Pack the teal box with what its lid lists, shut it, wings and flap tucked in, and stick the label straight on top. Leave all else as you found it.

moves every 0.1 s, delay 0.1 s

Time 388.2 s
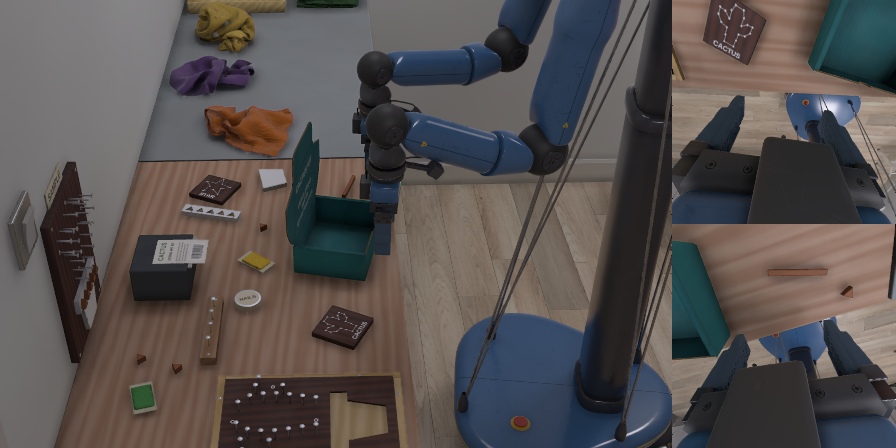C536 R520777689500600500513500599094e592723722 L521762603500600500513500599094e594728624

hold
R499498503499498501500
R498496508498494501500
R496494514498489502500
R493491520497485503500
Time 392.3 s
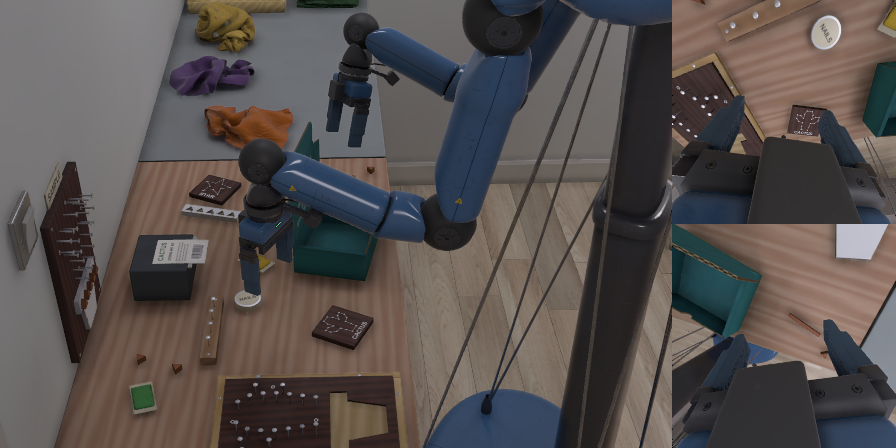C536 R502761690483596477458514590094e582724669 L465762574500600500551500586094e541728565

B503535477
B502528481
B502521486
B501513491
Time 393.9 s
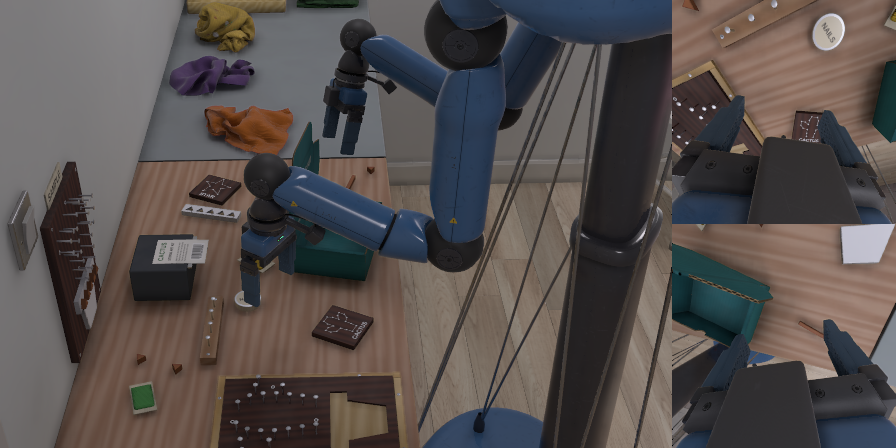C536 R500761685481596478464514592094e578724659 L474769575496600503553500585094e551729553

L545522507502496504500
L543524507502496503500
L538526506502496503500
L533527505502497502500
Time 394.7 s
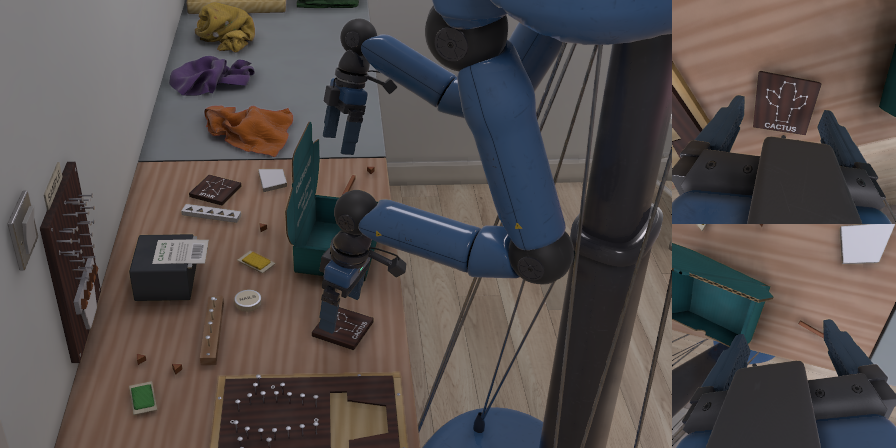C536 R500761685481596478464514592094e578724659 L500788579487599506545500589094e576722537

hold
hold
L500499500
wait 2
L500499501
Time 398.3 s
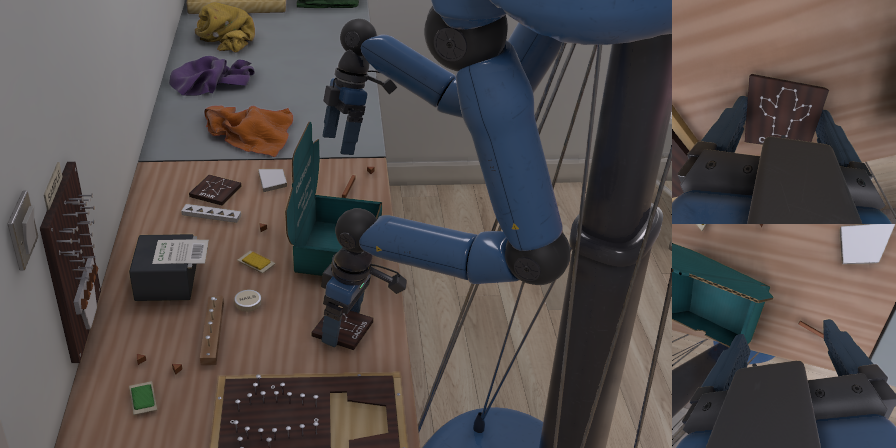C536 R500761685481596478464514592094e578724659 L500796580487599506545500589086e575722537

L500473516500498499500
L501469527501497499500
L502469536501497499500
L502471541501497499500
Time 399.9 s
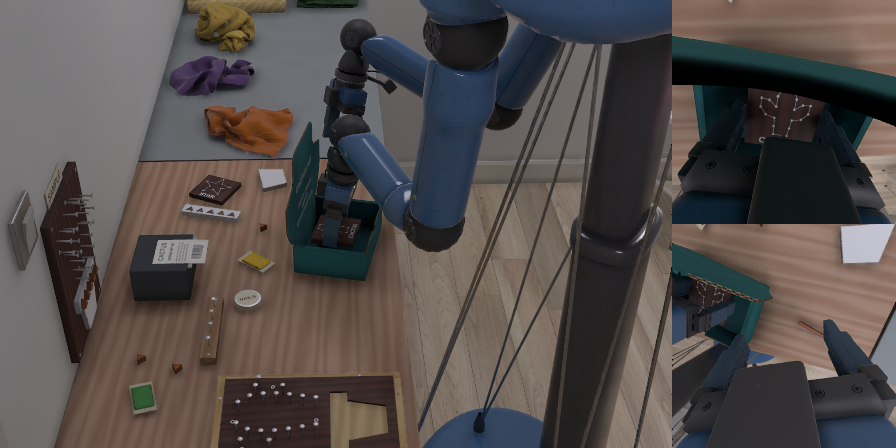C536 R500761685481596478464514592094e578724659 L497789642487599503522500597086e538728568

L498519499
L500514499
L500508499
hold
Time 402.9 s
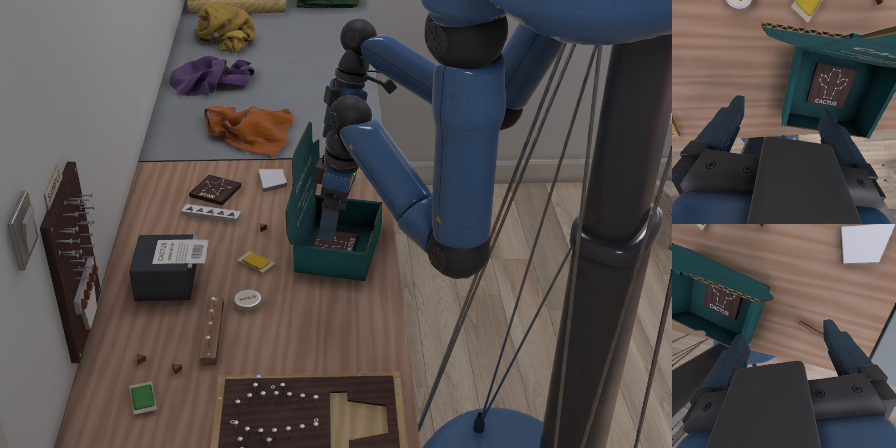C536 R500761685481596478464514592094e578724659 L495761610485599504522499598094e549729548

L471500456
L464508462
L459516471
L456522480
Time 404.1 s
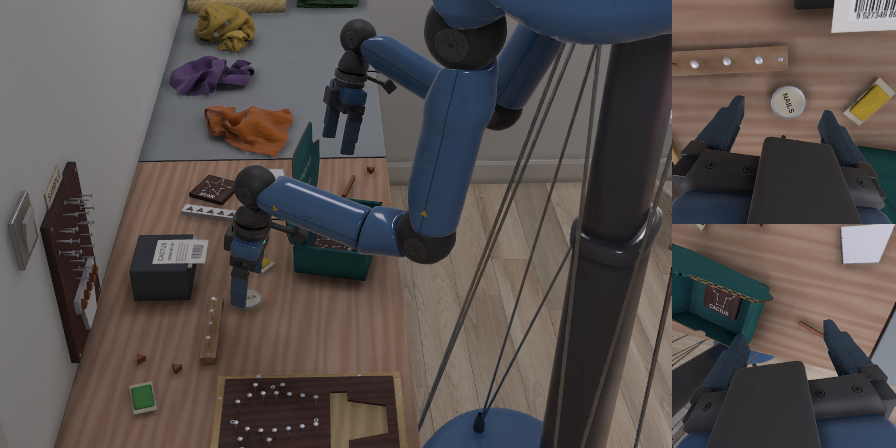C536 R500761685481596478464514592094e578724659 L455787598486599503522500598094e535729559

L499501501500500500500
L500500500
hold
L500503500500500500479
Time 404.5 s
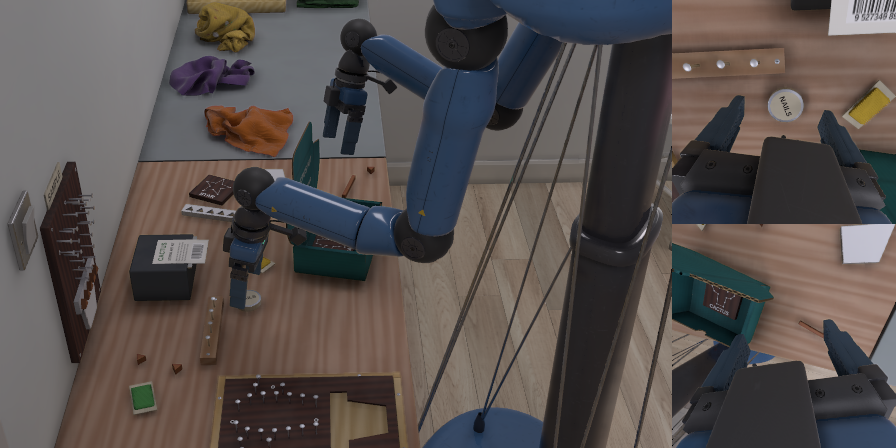C536 R500761685481596478464514592094e578724659 L455788598486599503522500598094e534729560

L500508501
L501512501
L501513501
L501513501
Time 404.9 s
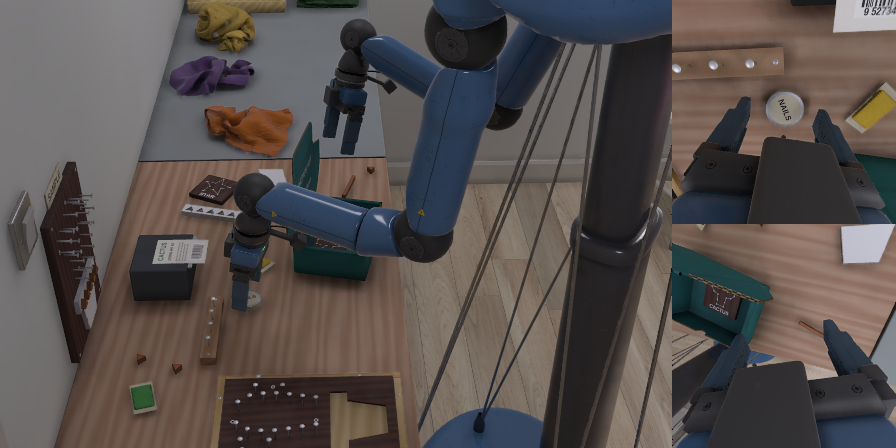C536 R500761685481596478464514592094e578724659 L455792599487599503522500598073e534729560

L500513502
L500509501
L500504500
hold
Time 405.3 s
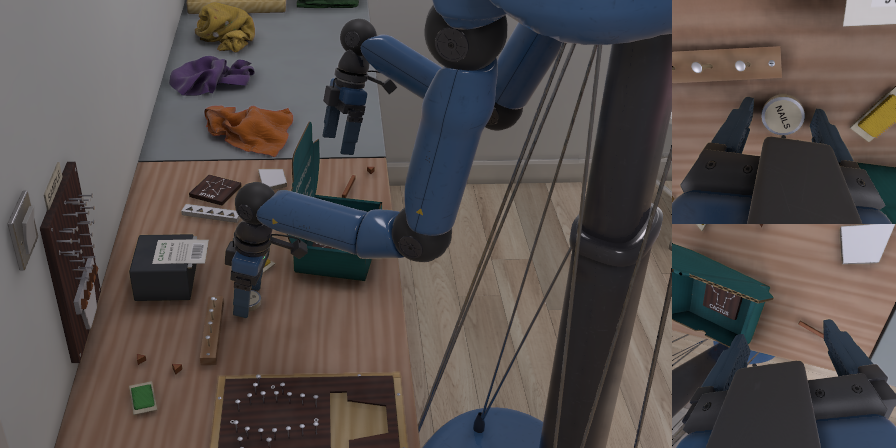C536 R500761685481596478464514592094e578724659 L455796599486599503522500598073e533728561

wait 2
L501499500500500500474
hold
L500500500
hold
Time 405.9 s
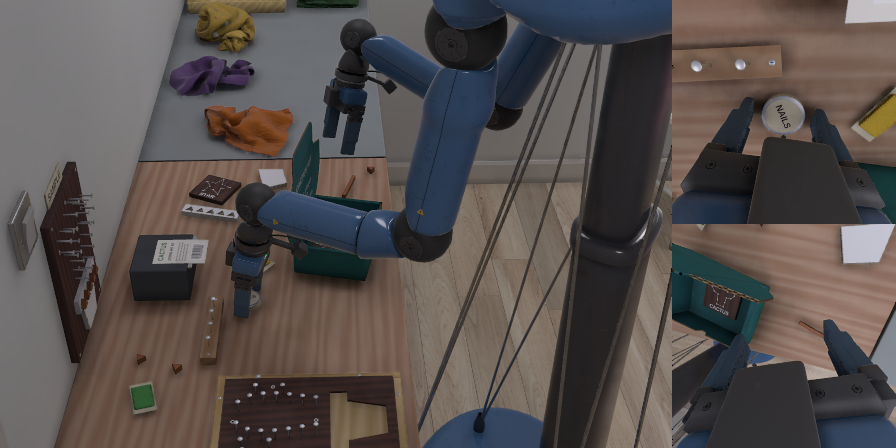C536 R500761685481596478464514592094e578724659 L455796599486599503522500598070e533728560

hold
hold
hold
L500500500500500500496
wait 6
L502489498500500501500
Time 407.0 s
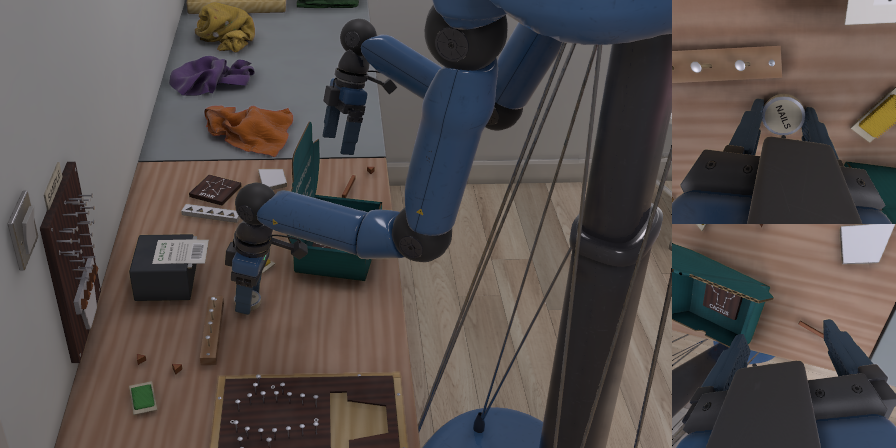C536 R500761685481596478464514592094e578724659 L455797599486599503522500598050e533728561

L506478496501500502500
L516470492502500504500
L528466490502499505500
L538465495502499506500
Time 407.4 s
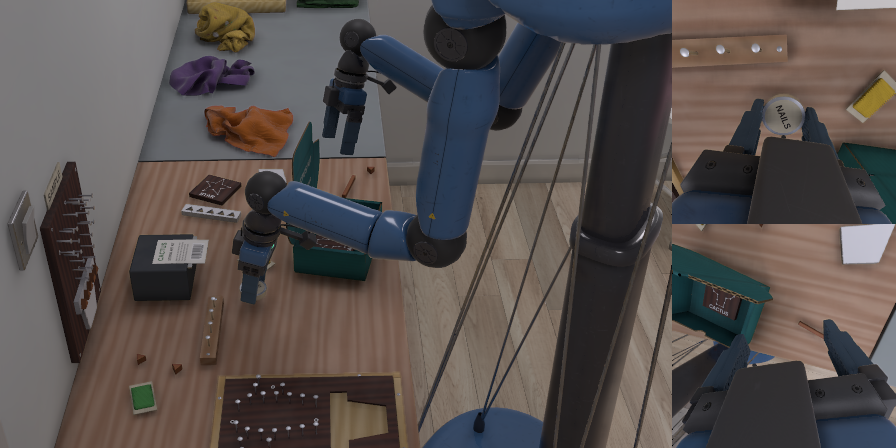C536 R500761685481596478464514592094e578724659 L460787597482598505522499598050e539729557

L543467502502499505500
L544470511501500504500
L544473519501500503500
L540478529
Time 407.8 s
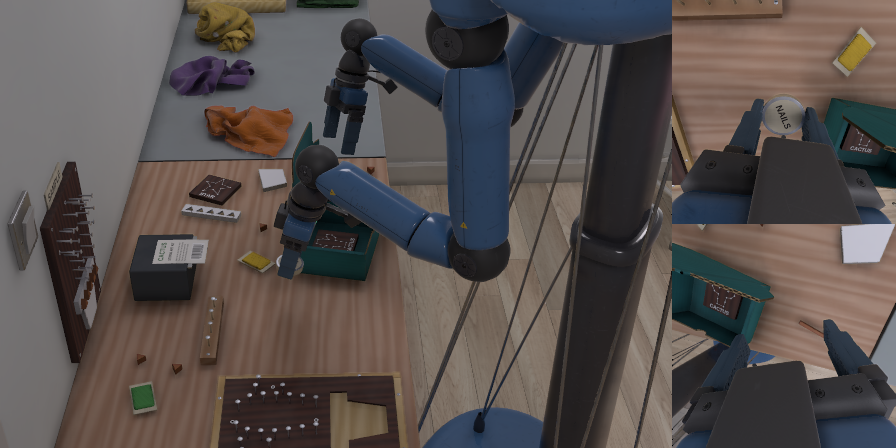C536 R500761685481596478464514592094e578724659 L478772599475596507521499598050e554728547

L535484537
L527492546500500498500
L519500552500500497500
L509512552499501496500
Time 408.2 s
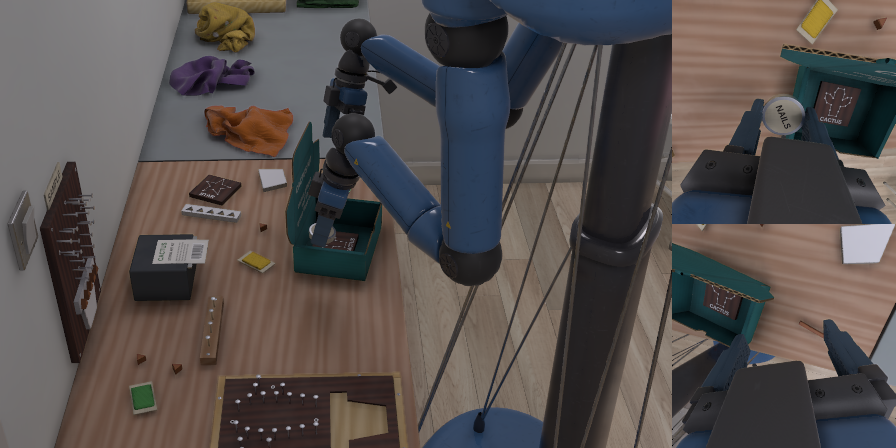C536 R500761685481596478464514592094e578724659 L492767616475597507521498598050e551729545

L500524549498501495500
L496536538498500494500
L495542525499500494500
L497538512500501495500
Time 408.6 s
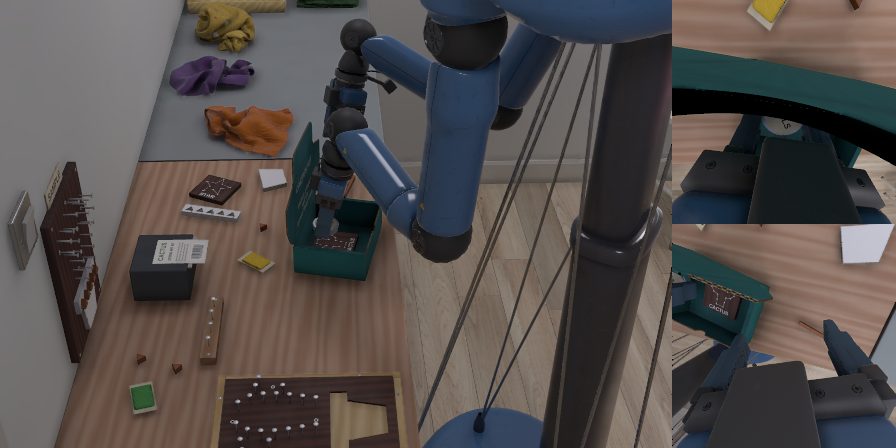C536 R500761685481596478464514592094e578724659 L492782635484599503521500598050e540729562

L499530504500501497500
L500523501
L500516501
L500508500
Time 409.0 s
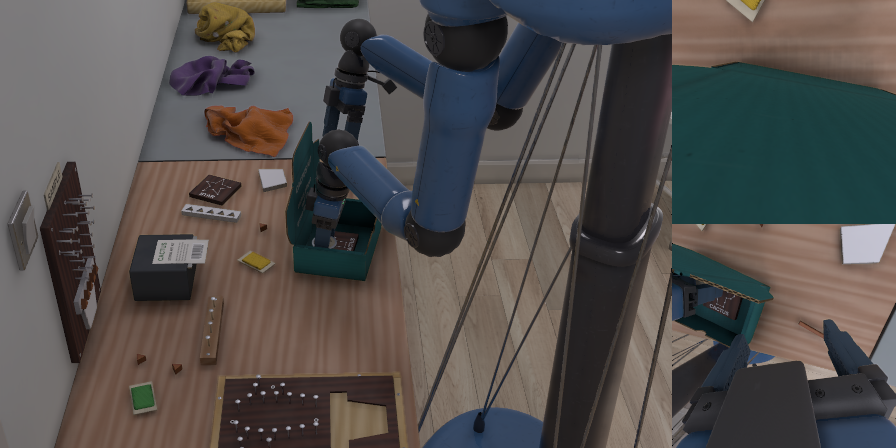C536 R500761685481596478464514592094e578724659 L492792636486599503522500598050e539729564

hold
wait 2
L500500500500500500511
hold
hold
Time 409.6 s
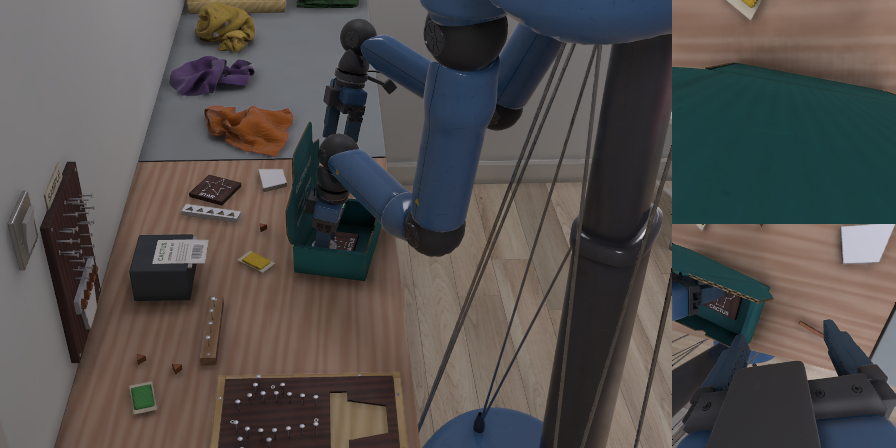C536 R500761685481596478464514592094e578724659 L492793636486599503522500598050e539729564

hold
L500493500
L500481500
L504469498501502501500
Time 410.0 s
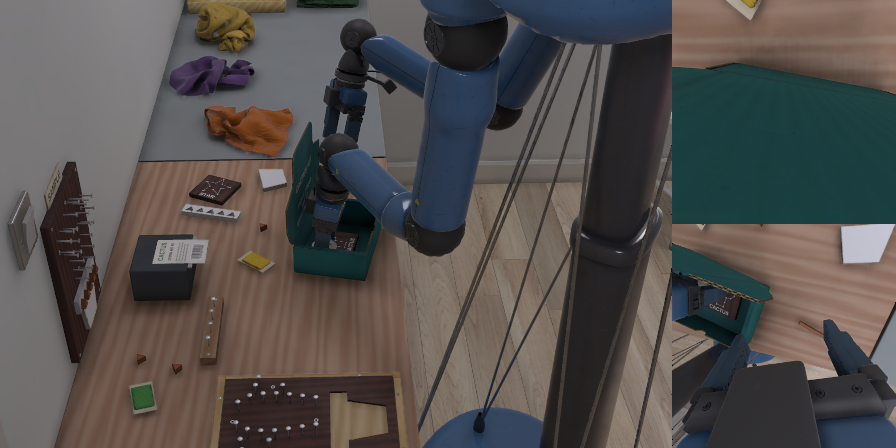C536 R500761685481596478464514592094e578724659 L492791636486599503522500598061e539729564

L510460495502505503500
L511463484502507504500
L506475469502507504500
L495488458502508504500
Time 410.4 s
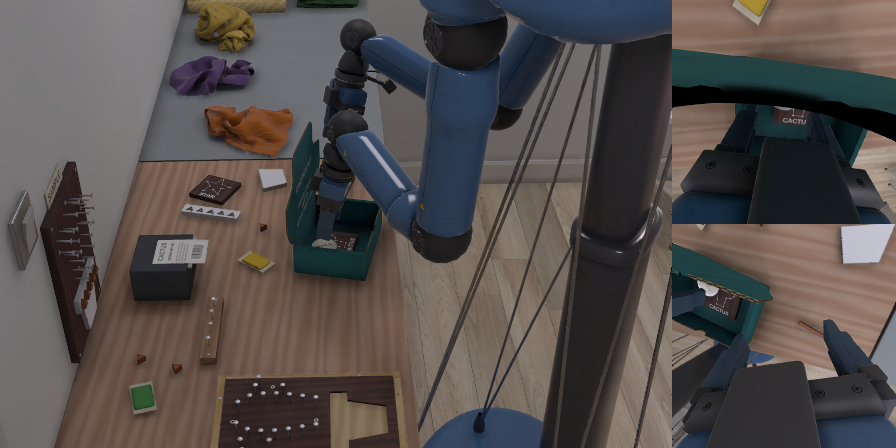C536 R500761685481596478464514592094e578724659 L495777633483598507528498596061e542729559

L483497453502508505500
L475501452502508505500
L470502454501509504500
L467502456500510504500
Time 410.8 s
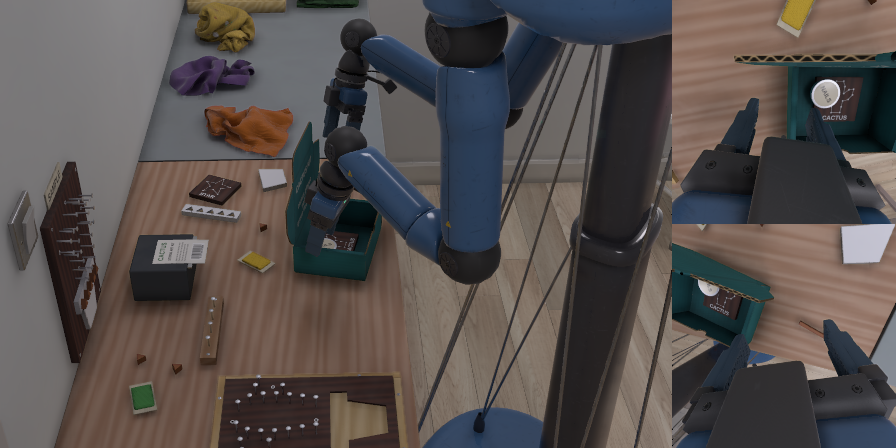C536 R500761685481596478464514592094e578724659 L489774614478597513539497592061e552728545

L465502457500510504500
L464502458499510504500
L463503458498510503500
L462503459498511502500
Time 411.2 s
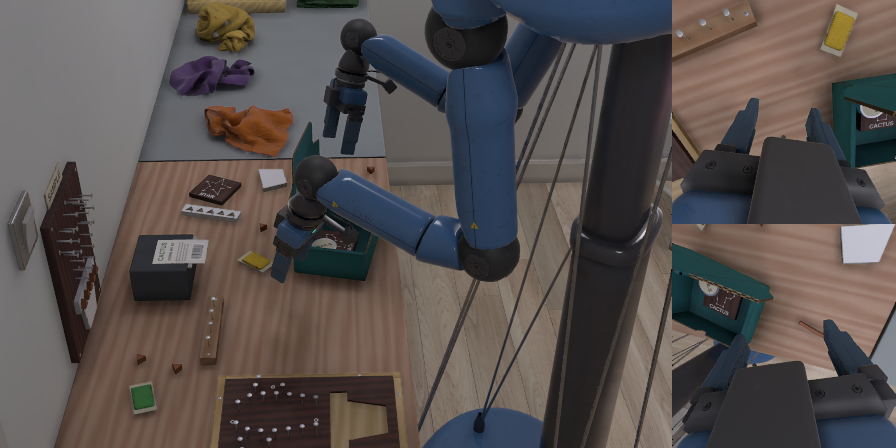C536 R500761685481596478464514592094e578724659 L472775593475595517555499584061e558728549

L461503460498511502500
L461503460498512501500
L461503460497512500500
L461503461496513500500
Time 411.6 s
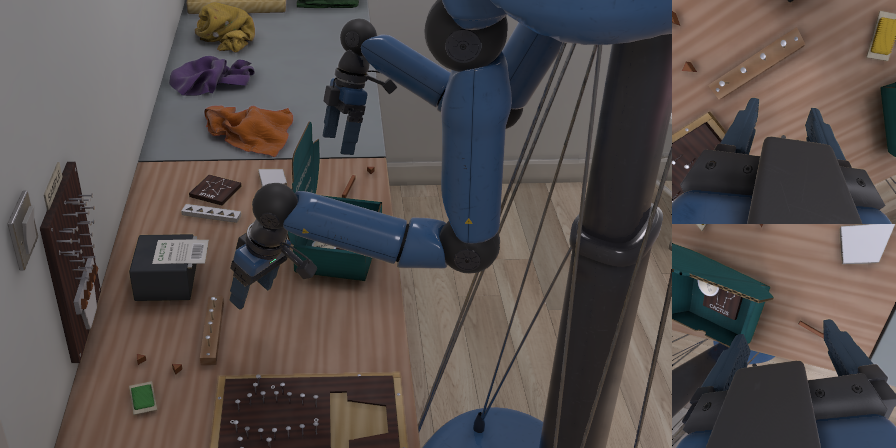C536 R500761685481596478464514592094e578724659 L455776575477595520569502573061e545729555

L460504461496513499500
L460504462496513498500
L461505462496514498500
L461506462496514497500
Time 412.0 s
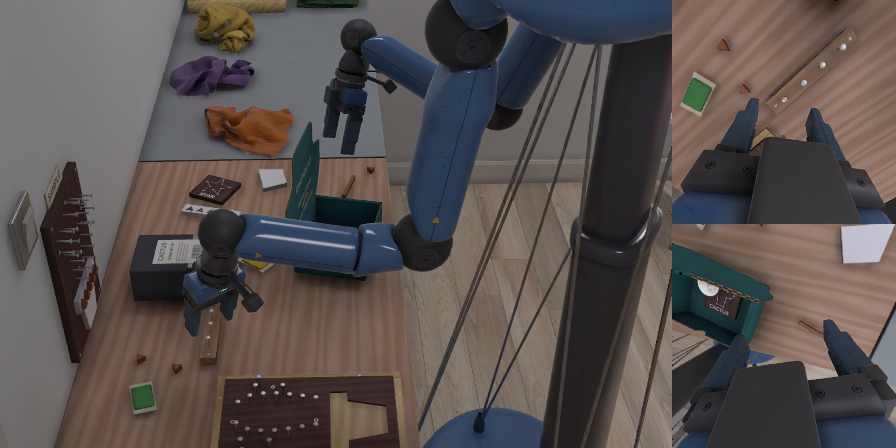C536 R500761685481596478464514592094e578724659 L437778559482597519582504557061e525727553

L461507463495515497500
L462509464495515497500
L465512466496514496500
L473514473497512497500
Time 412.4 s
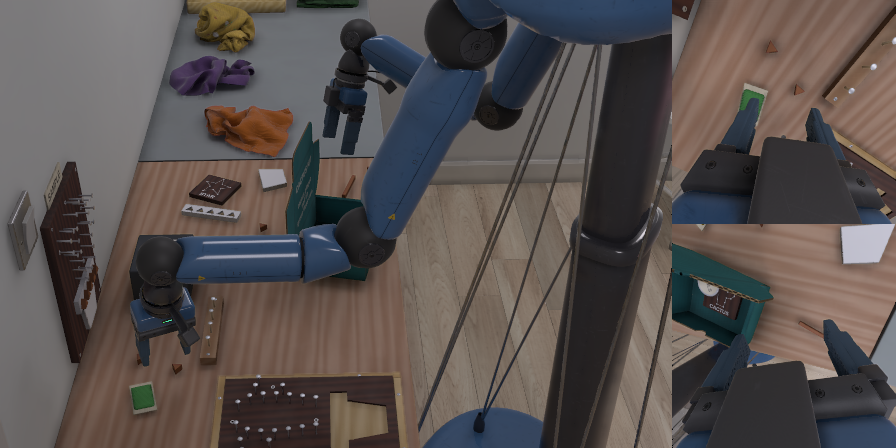C536 R500761685481596478464514592094e578724659 L421782543492598516593502537061e501718547

L482515482497509498500
L492512491498505499500
L498505497
hold
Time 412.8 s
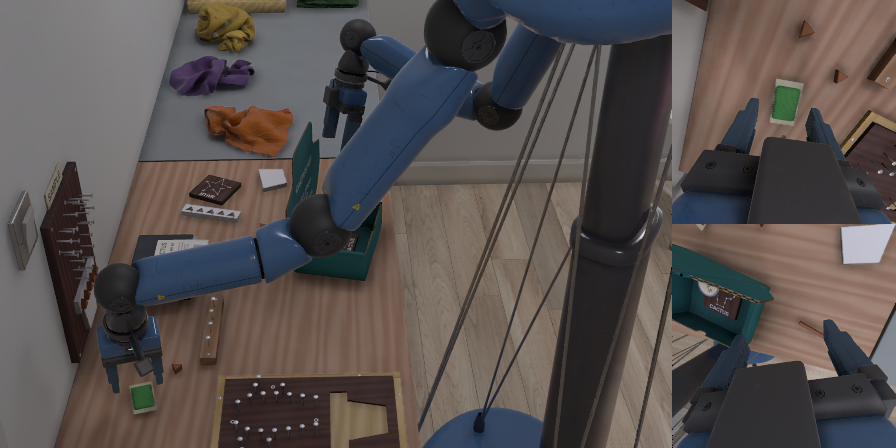C536 R500761685481596478464514592094e578724659 L414788536497599514597499526061e492712544

hold
hold
L501506502
L502512504500499500500
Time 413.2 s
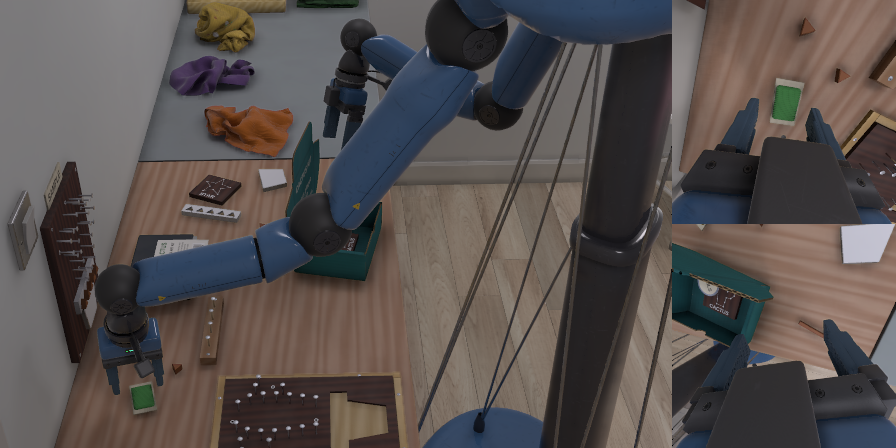C536 R500761685481596478464514592094e578724659 L414788536496599514597500526061e492712544

L502515504
L501514502
L501512500
L501510500
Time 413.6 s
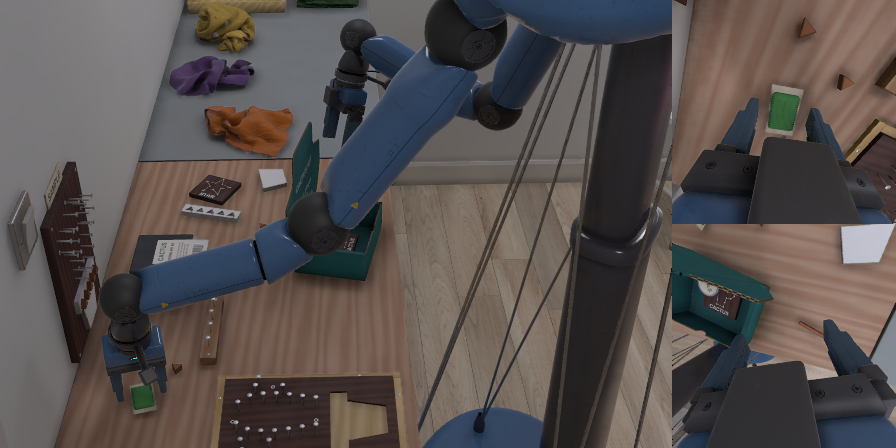C536 R500761685481596478464514592094e578724659 L415794537496599514596500527061e492712544

L501507500
L500502500
hold
hold
L500500500500500500472
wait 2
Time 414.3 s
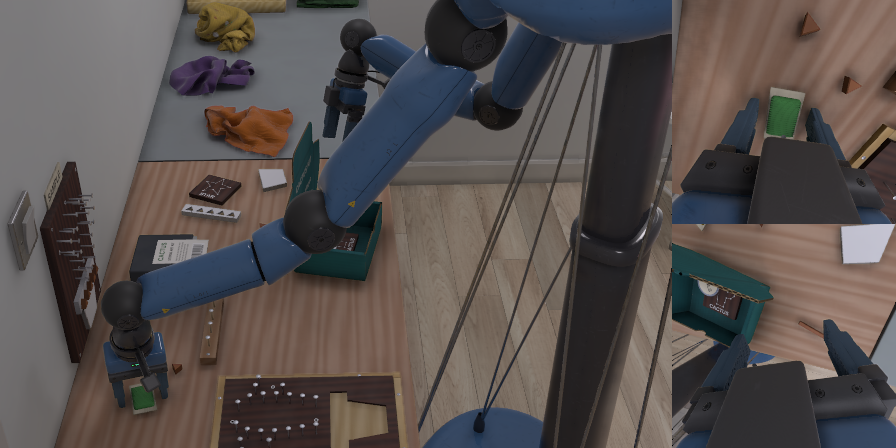C536 R500761685481596478464514592094e578724659 L415797537496599514596500527061e490711544

hold
hold
hold
hold
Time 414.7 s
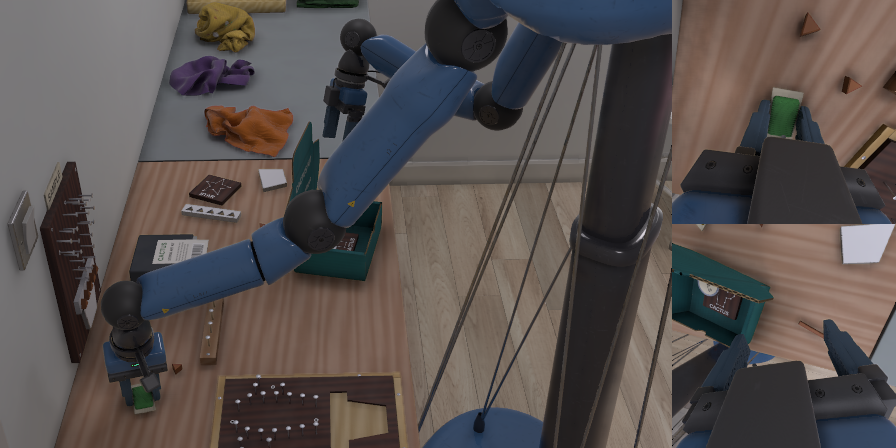C536 R500761685481596478464514592094e578724659 L415797537496599514596500527035e490711544

hold
L501490499500498500500
L503479498500496500500
L513471496499493501500
L525468496499489501500
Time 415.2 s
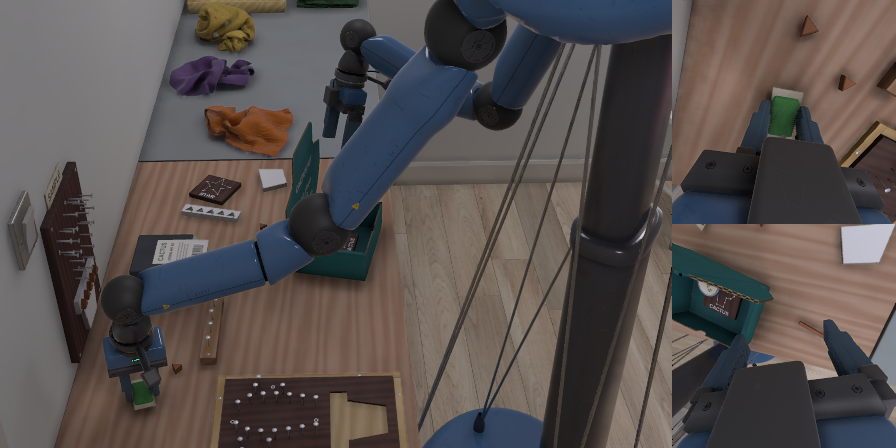C536 R500761685481596478464514592094e578724659 L415792537496599514596500530034e493713544

L537471502499487501500
L544477510500486501500
L546483519500486501500
L544487526500487501500
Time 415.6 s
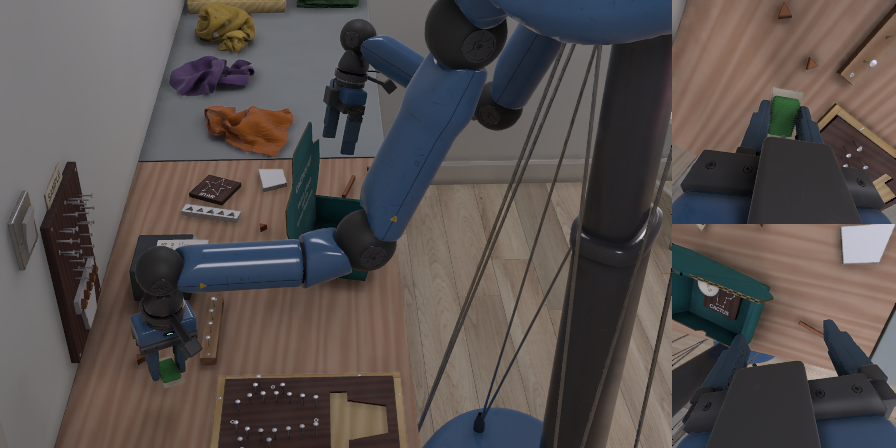C536 R500761685481596478464514592094e578724659 L429780537491599511588503547034e513723548

L541491531500487501500
L539493534500487501500
L538494536500487501500
L537494538500488501500
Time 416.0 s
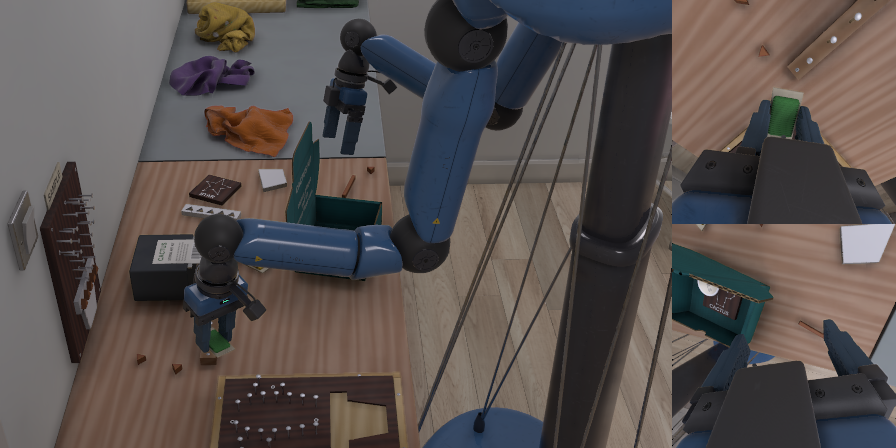C536 R500761685481596478464514592094e578724659 L450775552486599508576505565034e539729555

L535495540500488500500
L533497541501489500500
L531498542501490500500
L530498543501490500500
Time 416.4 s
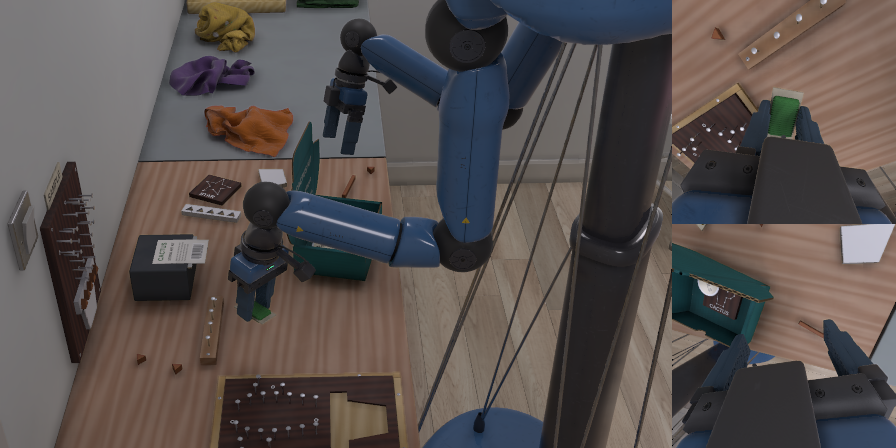C536 R500761685481596478464514592094e578724659 L463773567484599505564506576034e551729554

L529499544501490500500
L528499546502490500500
L527500547502491500500
L526501547501492500500
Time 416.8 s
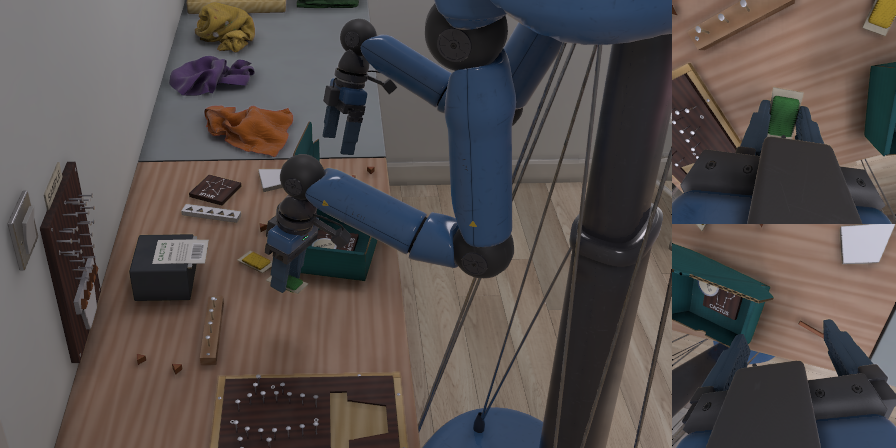C536 R500761685481596478464514592094e578724659 L478772589483598503550506586034e556728547

L525502548501492499500
L524502548502492499500
L523504548502493499500
L522505549502494499500
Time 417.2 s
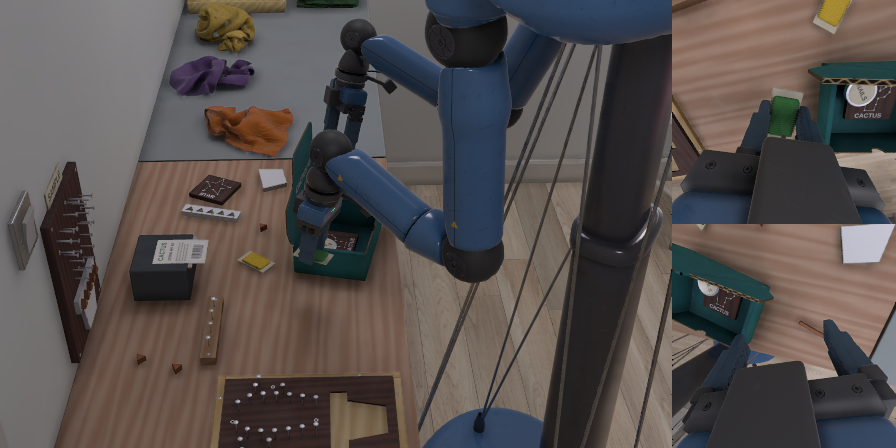C536 R500761685481596478464514592094e578724659 L489773609483598502539505592034e549729548

L522506551502494498500
L521508550502494498500
L519511550502494498500
L518514549501494498500
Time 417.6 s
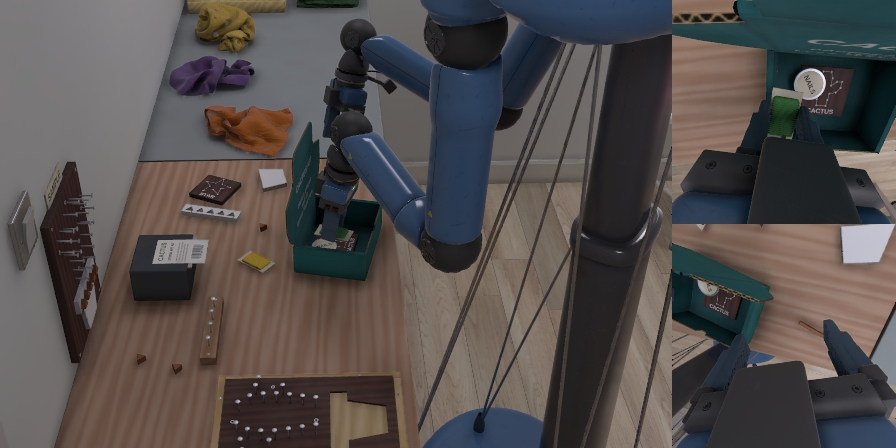C536 R500761685481596478464514592094e578724659 L498776630484599503530502595034e542729559

L515520544501495498500
L512526535502496498500
L507527521502497499500
L503523509501498499500
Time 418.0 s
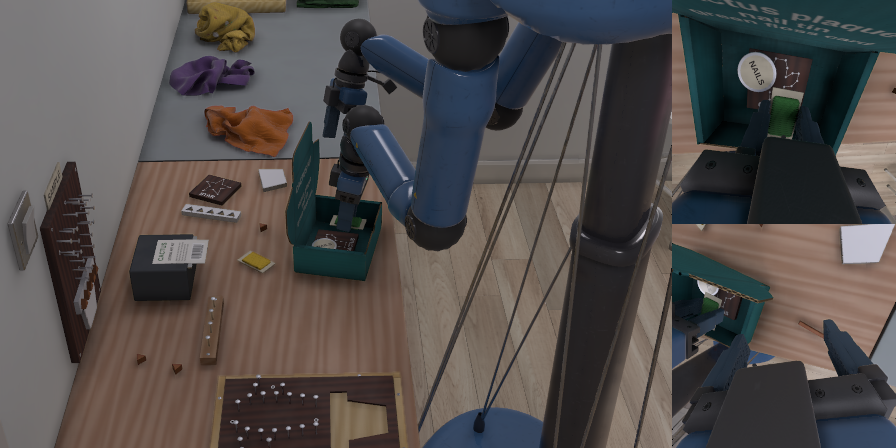C536 R500761685481596478464514592094e578724659 L504786647486599503523501597034e539728570

L500518502
L499513500
L500507500
hold
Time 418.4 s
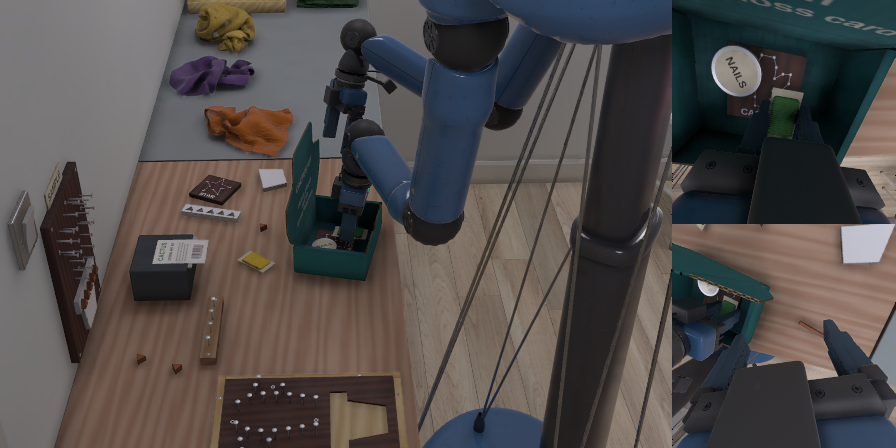C536 R500761685481596478464514592094e578724659 L505793647487599503522500598034e539728570

hold
hold
L500500500500500500514
hold
hold
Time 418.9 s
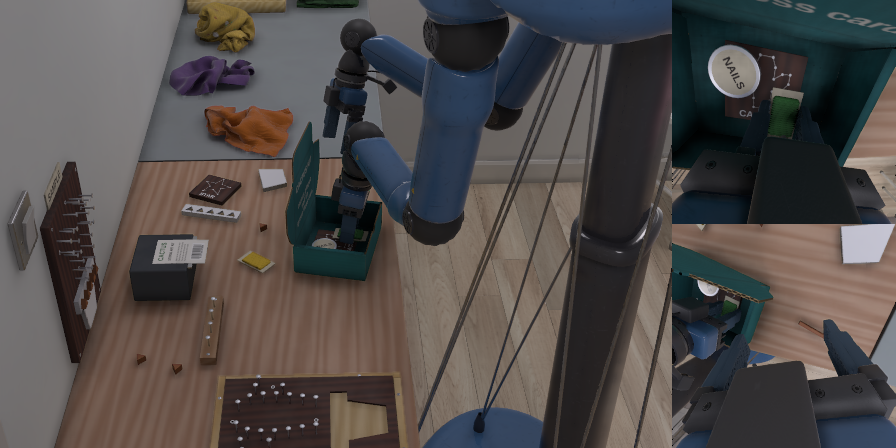C536 R500761685481596478464514592094e578724659 L505793648487599503522500598034e539728571

hold
hold
hold
L500498500
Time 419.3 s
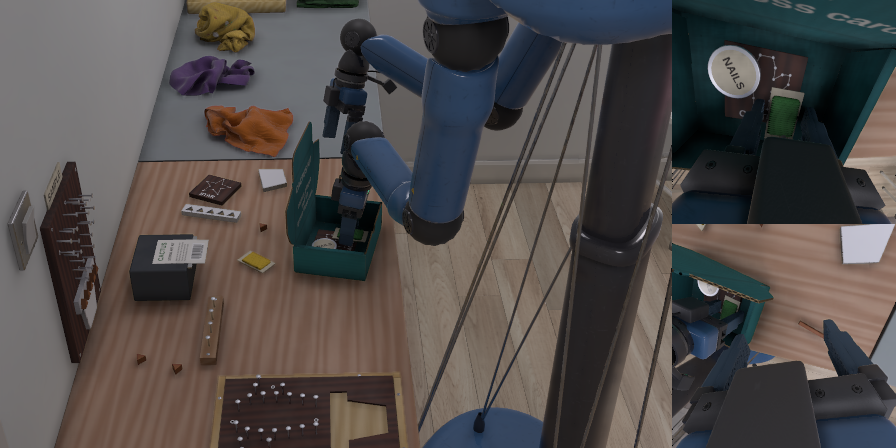C536 R500761685481596478464514592094e578724659 L505793648487599503522500598048e539728571

L500488500
L500478499500502501500
L499475497502509501500
L499476493503515501500
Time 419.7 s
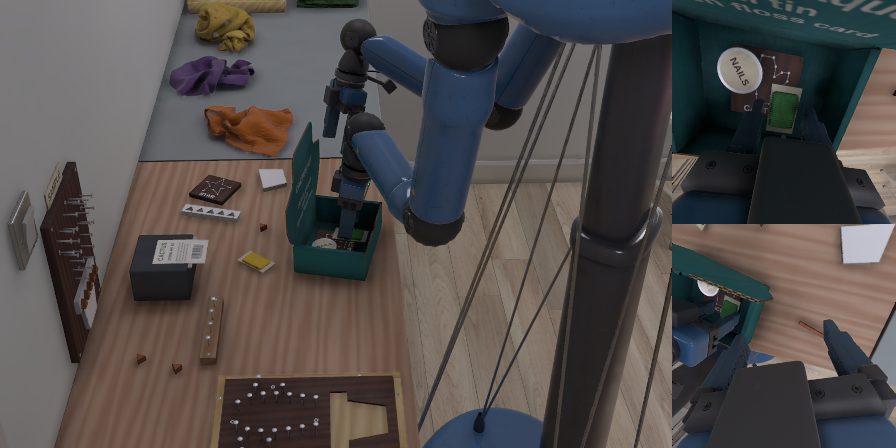C536 R500761685481596478464514592094e578724659 L505787648486599504525499597048e539728570

L498479488504517502500
L497481485504518502500
L496484481504518502500
L496486479504518502500
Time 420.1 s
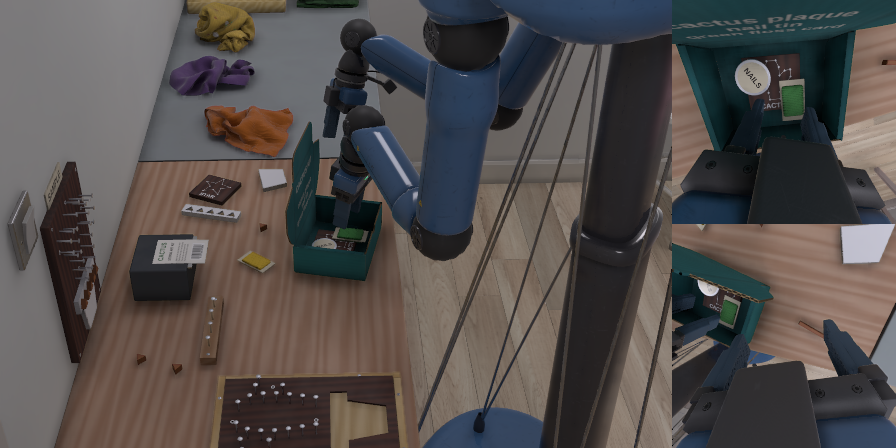C536 R500761685481596478464514592094e578724659 L503777641486598515552494585048e542729559

L496489477504518502500
L496490476504519502500
L496492474504518502500
L496494473504518502500
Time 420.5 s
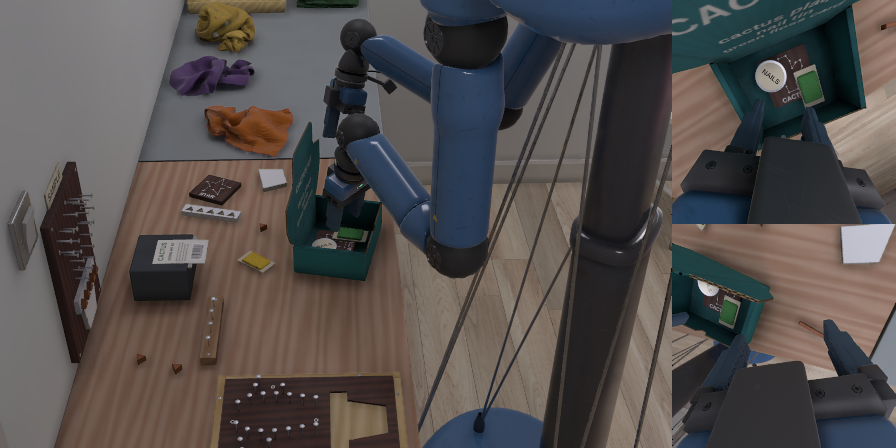C536 R500761685481596478464514592094e578724659 L501772630489596525574491567048e548729548

L497496472504518502500
L497497473503517502500
L498497478502514502500
L498498485502510502500
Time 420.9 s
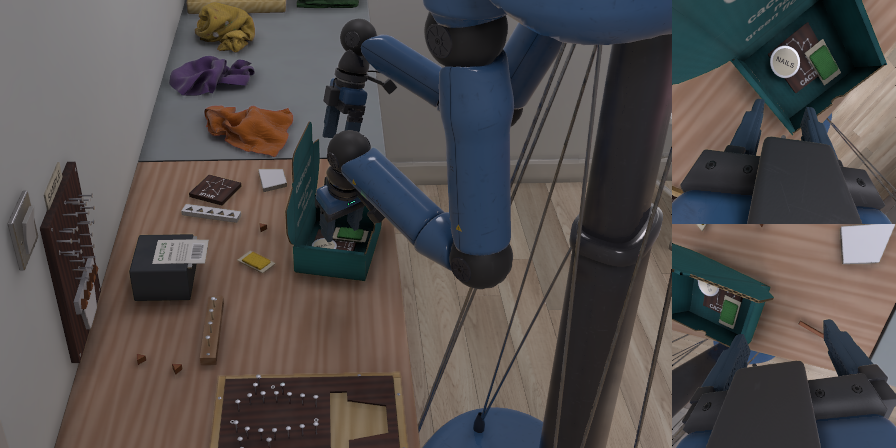C536 R500761685481596478464514592094e578724659 L500771619494594532588490546048e556727541

L499499493501505501500
L500500498
hold
hold
R500497500 L500498500
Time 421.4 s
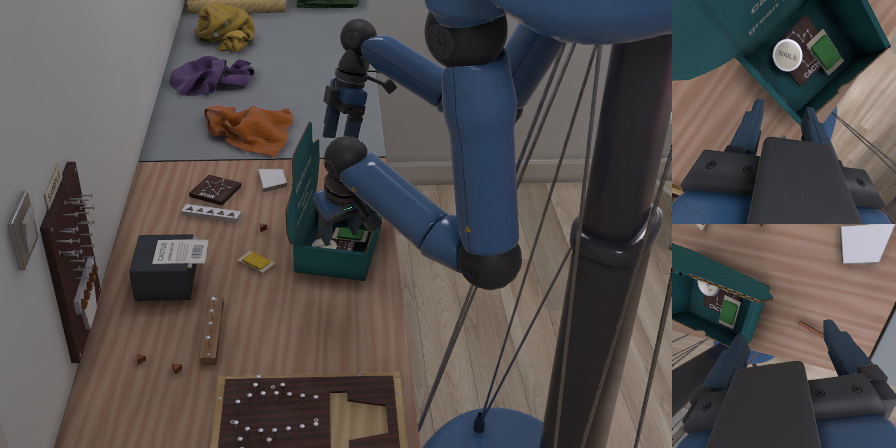C536 R500761685481596478464514592094e578724659 L500770617494594533590491542048e558727541

R500491500e500491500 L500491500e500491500
R500483500e500482500 L500483500e500482500
R500478500e500478500 L500478500e500478500
R501477500e500479500 L500477499e500479500
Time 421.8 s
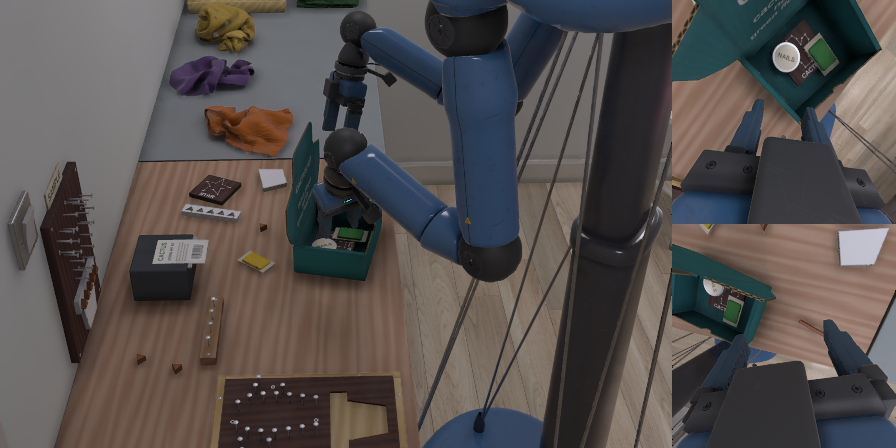C536 R500754685481596478464514592094e578718659 L499764617494594533590491542048e558721541

R501480500e500480500 L500480500e500479500
R500487500e501484499 L500487500e501484499
hold
hold
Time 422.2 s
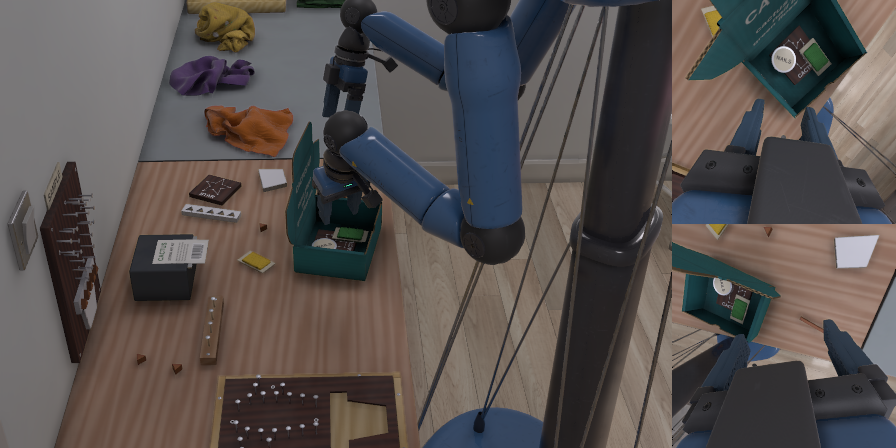C536 R500748685481596478464514592094e578711659 L500758617494594533590491542048e558714541

hold
hold
hold
B500497502
B498490510
